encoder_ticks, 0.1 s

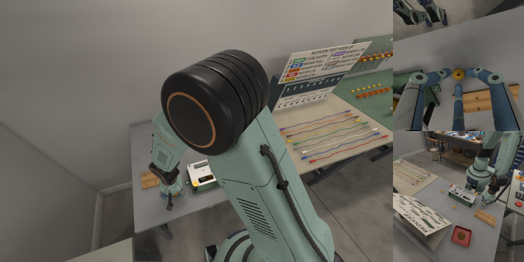R joints -40 32 126 -9 20 -6, 290 256 31, -1 -1 -100, 57 82 -1, 34, tips 0 -25 146, 22 12 146, -21 13 146. Torso joints 316. Base. Camera 45 197 715, 65 -11 -76, -17 -99 0
1588,2411,3477,1948,2273,1975,34,0,-25,146,22,12,146,-21,13,146,316,0,0,2048

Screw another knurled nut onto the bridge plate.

1589,2435,3475,1938,2251,1985,27,0,-22,146,18,11,146,-18,10,146,316,0,0,2048
